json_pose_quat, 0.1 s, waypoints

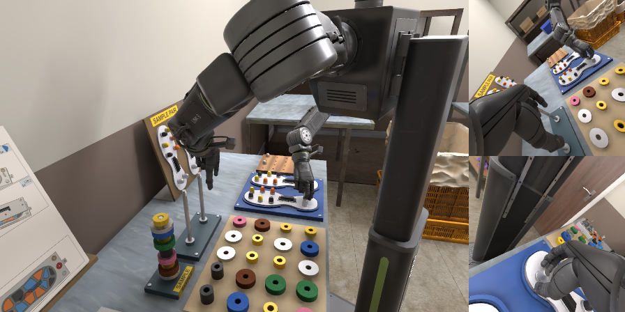R 184 -24 43, 1 0 -100, -67 74 0, 25, tips 12 19 104, 20 59 105, 5 56 104, -8 34 55, -18 33 50. L 265 341 237, 0 0 -100, -54 84 0, 38, tips 13 -5 104, 12 -73 105, 5 -36 63, -9 -33 55, -18 -33 50. Base. Camera -195 779 572, 61 -69 -40, -76 -65 -3
{"right": {"position": [0.184, -0.024, 0.043], "rotation": [0.004, -0.358, 0.934, 0.000], "gripper": 0.025, "thumb": [0.012, 0.019, 0.104], "index": [0.020, 0.059, 0.105], "middle": [0.005, 0.056, 0.104], "ring": [-0.008, 0.034, 0.055], "little": [-0.018, 0.033, 0.050]}, "left": {"position": [0.265, 0.341, 0.237], "rotation": [0.001, 0.280, -0.960, 0.001], "gripper": 0.038, "thumb": [0.013, -0.005, 0.104], "index": [0.012, -0.073, 0.105], "middle": [0.005, -0.036, 0.063], "ring": [-0.009, -0.033, 0.055], "little": [-0.018, -0.033, 0.050]}, "base": [0.000, 0.000, 0.000]}

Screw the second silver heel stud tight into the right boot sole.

{"right": {"position": [0.183, -0.023, 0.044], "rotation": [0.003, -0.599, 0.801, 0.001], "gripper": 0.028, "middle": [0.006, 0.061, 0.106], "ring": [-0.008, 0.034, 0.054], "little": [-0.017, 0.033, 0.050]}, "left": {"position": [0.263, 0.342, 0.238], "rotation": [0.001, 0.278, -0.961, 0.004], "thumb": [0.012, -0.004, 0.104], "index": [0.012, -0.074, 0.105], "little": [-0.018, -0.033, 0.049]}, "base": [0.000, 0.000, -0.001]}
